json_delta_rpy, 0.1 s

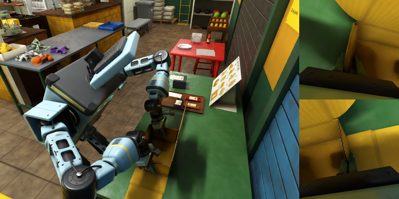R 496 -150 24, 42 1 -91, 3 -100 0, 3. L 487 87 34, 37 1 -93, 4 -100 0, 25. Base. Camera 643 -661 810, -26 78 -57, 94 33 1

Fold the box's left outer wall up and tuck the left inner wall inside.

{"right": {"grip": 0.00}, "left": {"position": {"x": -0.3, "y": 2.0, "z": 0.3}, "rotation": {"roll": 0.5, "pitch": 0.2, "yaw": 0.0}, "grip": 0.14}}
